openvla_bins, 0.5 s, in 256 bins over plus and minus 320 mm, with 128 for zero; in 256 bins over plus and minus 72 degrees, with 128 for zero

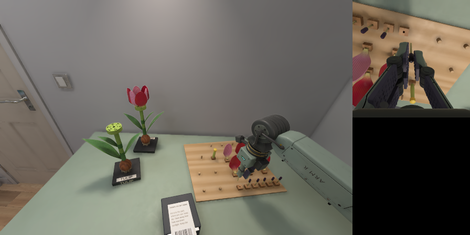R 264 222 531, -1 78 63, -95 19 -25, 7. Base. Head 14 31. Camera 591, 0 -85 -52

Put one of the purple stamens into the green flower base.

82 99 120 128 110 119 13 128 128 128 128 128
